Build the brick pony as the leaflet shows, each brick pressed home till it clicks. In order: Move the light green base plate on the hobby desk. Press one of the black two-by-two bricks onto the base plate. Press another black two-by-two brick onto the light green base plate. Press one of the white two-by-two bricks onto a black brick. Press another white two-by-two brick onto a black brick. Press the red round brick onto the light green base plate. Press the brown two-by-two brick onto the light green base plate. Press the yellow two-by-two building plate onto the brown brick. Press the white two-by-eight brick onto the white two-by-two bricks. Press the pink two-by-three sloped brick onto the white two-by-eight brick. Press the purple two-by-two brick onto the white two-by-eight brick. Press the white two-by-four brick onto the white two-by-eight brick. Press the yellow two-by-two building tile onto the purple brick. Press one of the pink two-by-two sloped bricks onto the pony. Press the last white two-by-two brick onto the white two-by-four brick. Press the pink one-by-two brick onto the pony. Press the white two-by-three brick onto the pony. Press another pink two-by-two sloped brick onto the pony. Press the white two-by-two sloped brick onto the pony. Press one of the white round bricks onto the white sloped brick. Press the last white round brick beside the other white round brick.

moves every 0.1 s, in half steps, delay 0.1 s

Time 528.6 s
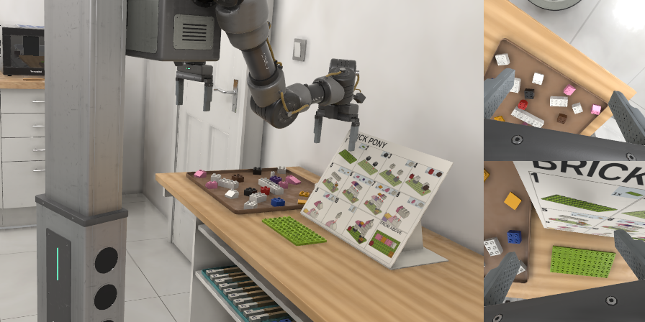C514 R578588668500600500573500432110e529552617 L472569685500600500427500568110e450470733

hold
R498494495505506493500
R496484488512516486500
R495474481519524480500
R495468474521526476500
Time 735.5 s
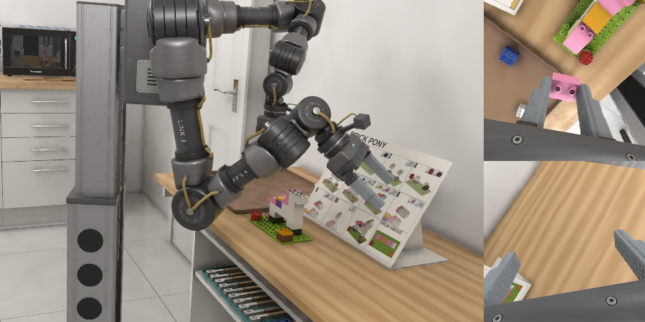C514 R583582532576563483464519409110e488599549 L533599654499600501435500424030e553496703

L550498410498538499500
L549498412498538499500e512494418
L547500418500536500500e508494421
L540502428500530500500e505498435
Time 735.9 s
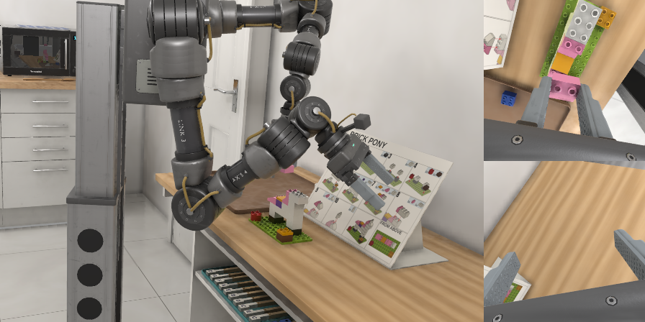C514 R583582532576563483464519409110e488599549 L544598635499600500417499444030e556495686

L524510452500520500500
L514518477498510499500
L504522495
L502518501
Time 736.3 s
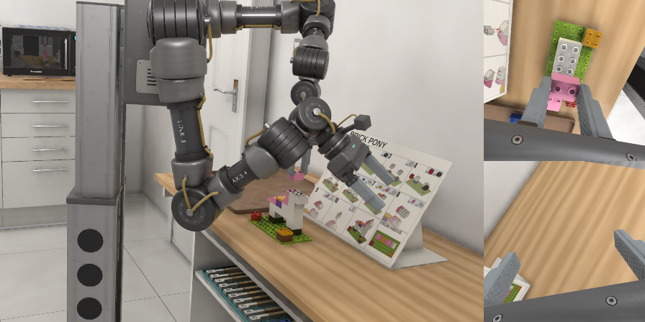C514 R583582531576563483464519409110e488599549 L548601626499600500411499455030e556496676

L500510500501500498500
hold
L498500499
hold
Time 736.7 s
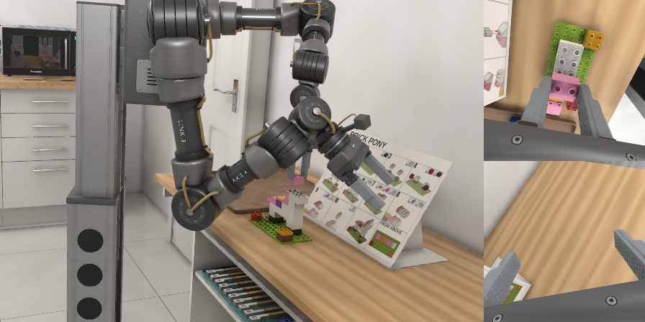C514 R583582532576563483464519409110e488599549 L548603626500600500411500455030e557499676

hold
hold
L500512500
L500522500
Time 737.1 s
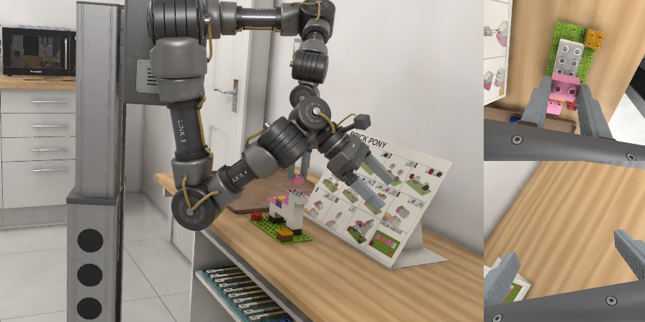C514 R583582532576563483464519409110e488599549 L548603627500600500411500455030e557499676

L500526500
L500524500
L500516500
L500510500
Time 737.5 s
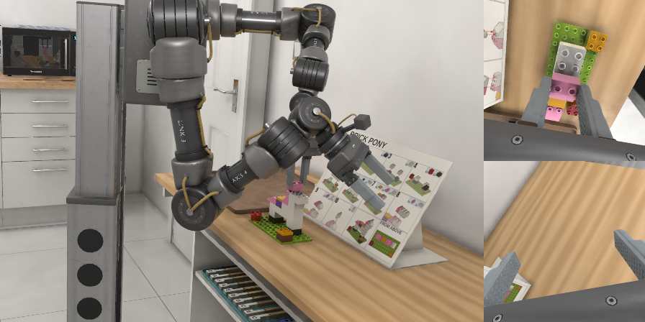C514 R583582532576563483464519409110e488599549 L548608627500600500411500455030e557503675

L500512500
L498516499
L498522499
L500526500
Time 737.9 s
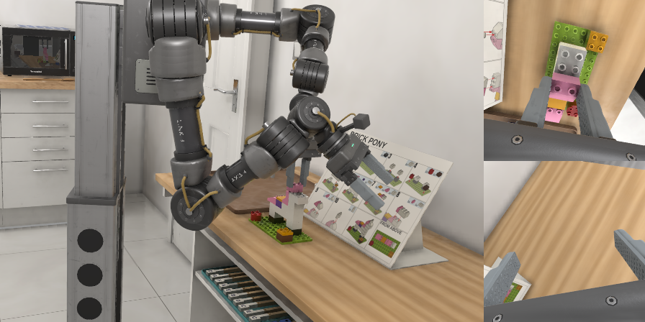C514 R582582532576562483464519409110e488599549 L548608627500600500411500455030e557503675

hold
hold
L500508500
L500502500
hold
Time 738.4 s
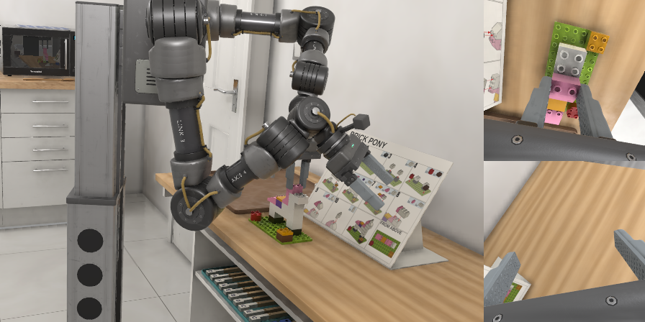C514 R582582532576563483464519409110e488599549 L548609627500600500411500455030e557505675

hold
hold
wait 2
L500500500500500500510
L500500500500500500508
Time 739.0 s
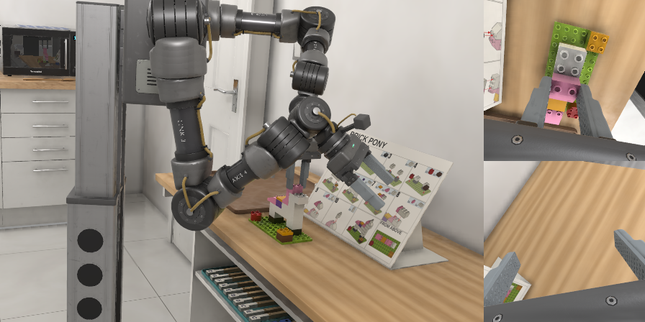C514 R583582532576563483464519409110e488599549 L548609627500600500411500455030e557505675

hold
hold
L499490502
L499474502
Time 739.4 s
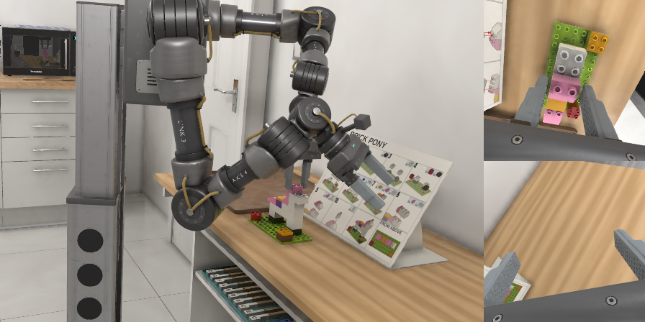C514 R583582532576563483464519409110e488599549 L548609627500600500411500455038e557505675

L492460514500490500500
L478458538500472500500
L463468563500456500503e496474563
L455484579500444500500e494488573
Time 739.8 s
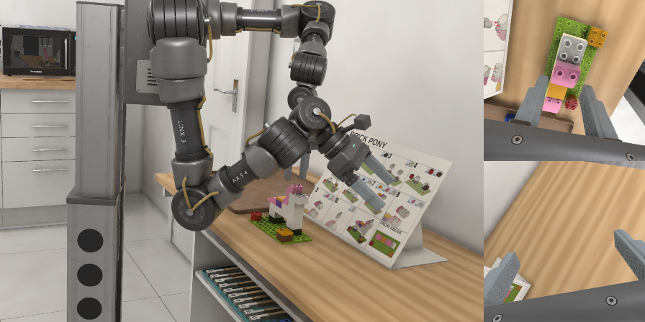C514 R583582532576563483464519409110e488599549 L546603630500600500415500448038e557499679

L452498584499440502504e489502573
L450504585499438502500e487508575
L450512585500438500500
L449518587502436501500
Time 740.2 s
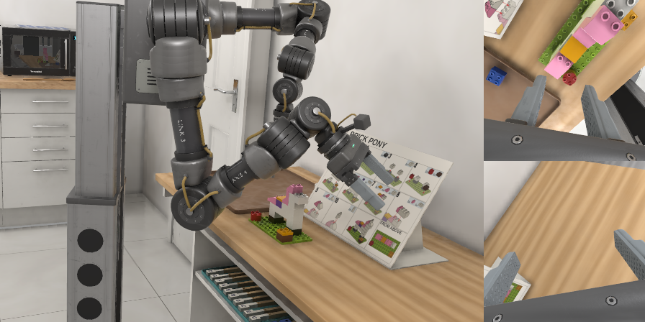C514 R583582532576563483464519409110e488599548 L537601647500600500443500418042e555499695

L450526585502438501500
L452534584500438500503
L452544584500440500500e458562597
L453552582500442500500e445574603
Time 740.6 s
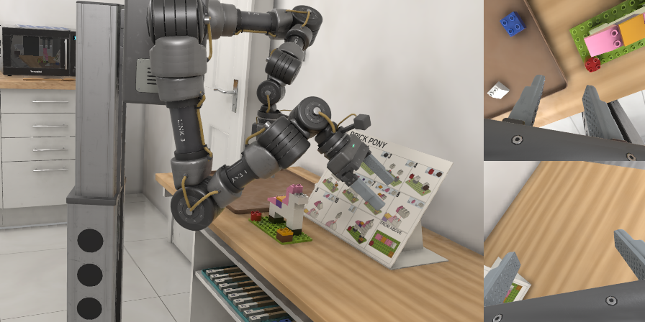C514 R583582532576563483464519409110e488599548 L527606664500600500484500401045e550505711

L452556580500442500500e428582607
L456556577500444500500e415574601
L456558577502444501500e402570602
L456558577502444501500e389560597
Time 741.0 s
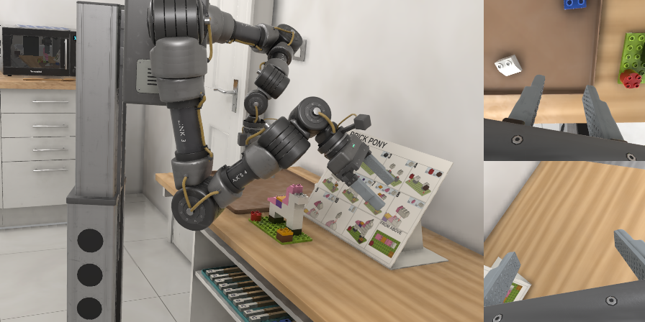C514 R583582532576563483464519409110e488599549 L518617681500600499526499403045e536521733

L458554571500448500500
L460548566501454498500
L471538551501464498500
L480526533500476500500
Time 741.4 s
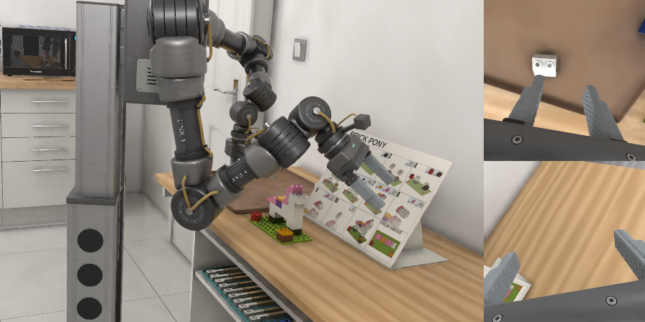C514 R583582532576563483464519409110e488599548 L509629696500600500559500420045e514530751

L491514518500486500500
L497506507500494500500
hold
hold
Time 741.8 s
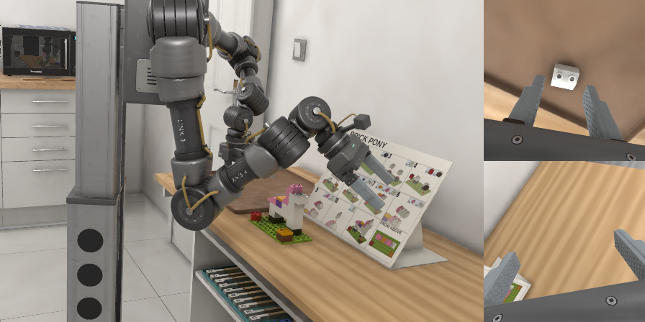C514 R583582532576563483464519409110e488599548 L507632701500600500569500428045e507531756

hold
L501518498
L501538498
L501542498
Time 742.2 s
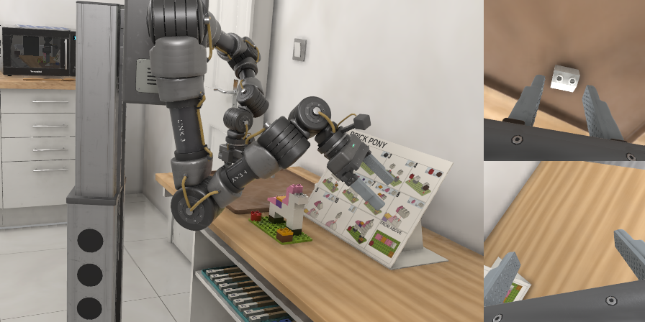C514 R583582532576563483464519409110e488599548 L507635701500600500569500427045e507532755

L500534500
L500518500
hold
L501500498
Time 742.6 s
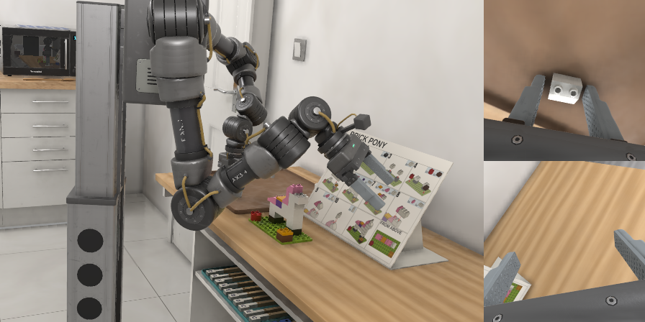C514 R583582532576563483464519409110e488599548 L507641701500600500569500427045e506536754

L501500498500500500460
L500500500500500500460
L500500500500500500460
L500500500500500500464
hold
